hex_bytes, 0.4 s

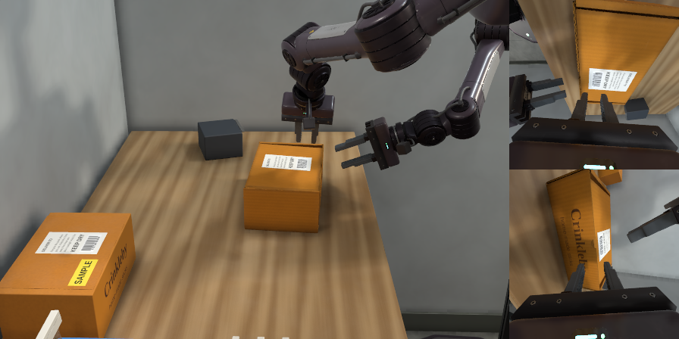R 202 603 1366, -92 38 12, -37 -93 5, 36. L 111 538 1331, 2 88 47, -99 -5 13, 23. Base. Camera 1501, -1 42 91, 100 2 0

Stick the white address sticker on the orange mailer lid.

5B2A2561F8078028057548F67B74557F5800800753800800800
